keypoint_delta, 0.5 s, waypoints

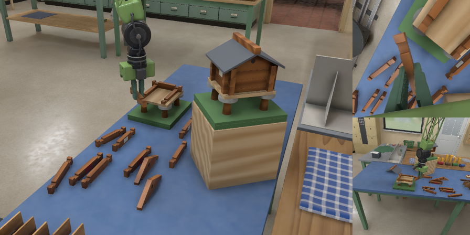R -124 560 1123, 0 100 0, 90 0 44, 13. Base. Camera 676, 1 49 87, 100 -2 0

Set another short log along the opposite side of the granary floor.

R543476552518500499480499504 B500500500
